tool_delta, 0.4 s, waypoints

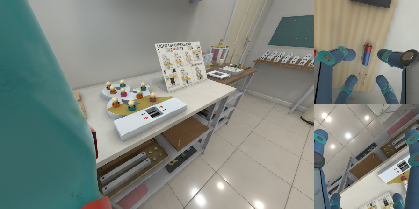R 186 -65 120, 0 100 0, -62 0 78, 126, tips 0 -73 123, 72 0 123, 0 72 123, -72 0 123. L -456 228 291, 0 100 1, 100 0 4, 45, tips 0 30 123, 29 0 123, 0 -29 123, -30 0 123. Base. Head 52 34. Camera 319, 0 56 83, 100 0 0

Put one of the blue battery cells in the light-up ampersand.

R500500501 L483487524501500521499t500501500i500500499m500500500r499500500 E499499
